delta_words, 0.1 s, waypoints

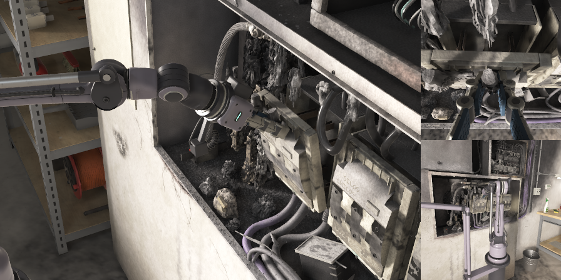R 120 597 904, 74 57 36, 45 -3 -89, 16. Camera 935, 0 57 82, 100 -1 0

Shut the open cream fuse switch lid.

R right 14 up 6 away 6 tipaway 2 ccw 1 tipleft 2 close 15
